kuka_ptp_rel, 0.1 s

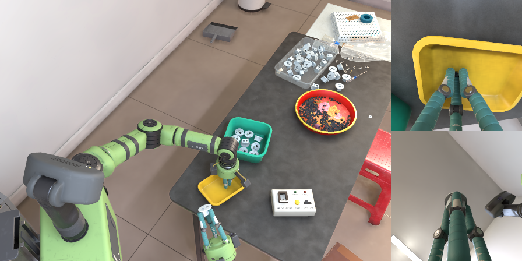R joints 10 -9 -5 102 -51 79 -119, 386 6 331, -14 65 75, -74 43 -51, 22. L joints 60 42 -66 79 -112 89 -2, 535 267 15, 0 0 -100, -57 -82 0, 9. Torso joints 650. Camera 267 -492 1323, 13 62 -77, 97 -25 -4

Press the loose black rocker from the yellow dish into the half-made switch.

R: GRIP(0.5)
L: PTP_REL {A1 0.54, A2 0.25, A3 0.19, A4 0.68, A5 0.36, A6 0.82, A7 0.09}
L: GRIP(0.5)
